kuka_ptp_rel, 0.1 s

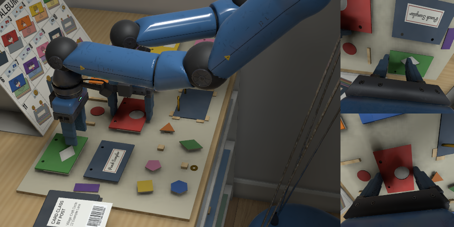R joints -33 32 59 0 -90 -59, 537 79 30, 1 0 -100, -100 -3 -1, 85. L joints 0 33 60 0 -94 0, 630 219 51, 0 0 -100, -1 100 0, 46. Torso joints 730. Base. Camera 105 1167 918, 23 -76 -61, -96 -27 -2

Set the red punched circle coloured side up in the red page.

R: PTP_REL {A1 0.01, A2 0.03, A3 -0.06, A4 0.01, A5 0.03, A6 -0.01}
R: GRIP(77.0)
